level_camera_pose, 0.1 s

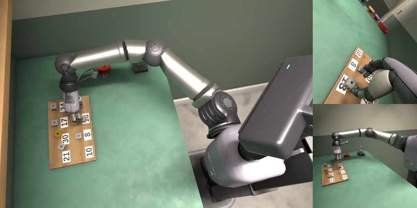R -252 827 336, 1 100 0, 0 0 -100, 33, tips 13 17 104, 20 62 105, 6 62 105, -9 34 55. Base. Camera 902, 4 91 41, 100 -5 0
R437707334501600500500500400033t500500500i500500500m500500500r500500500 B500500500

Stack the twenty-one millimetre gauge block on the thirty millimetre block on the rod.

R436710332501600500502500400033
